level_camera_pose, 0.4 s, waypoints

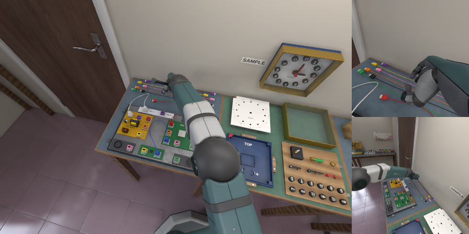R -56 649 574, -41 90 14, 29 -1 96, 11, tips 17 29 107, 17 65 108, 6 43 75. Base. Head 77 58. Camera 742, 0 85 52, 100 0 0
R486662393459590514529499596011t500500500i500500500m500500500 B500500500 E500500

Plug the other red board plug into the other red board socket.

R486662393459590513529499596011m500500499 B547502546 E499500
